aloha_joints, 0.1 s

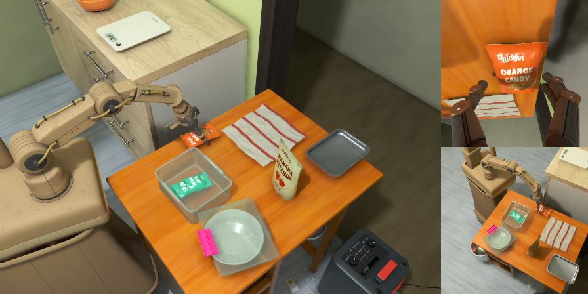R joints -14 68 54 -13 44 -97, 542 119 818, 33 7 -94, -19 98 1, 84, tips 0 -50 122, 10 49 123, -10 49 123. Torso joints 420. Camera 291 -746 1773, 24 61 -76, 93 -37 -1
[-0.247, 1.187, 0.939, -0.222, 0.775, -1.699, 0.79, 0.000, -0.050, 0.122, 0.010, 0.049, 0.123, -0.010, 0.049, 0.123, 0.420]

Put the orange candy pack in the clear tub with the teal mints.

[-0.250, 1.268, 0.848, -0.231, 0.787, -1.689, 0.71, 0.000, -0.044, 0.122, 0.010, 0.043, 0.123, -0.010, 0.043, 0.123, 0.420]
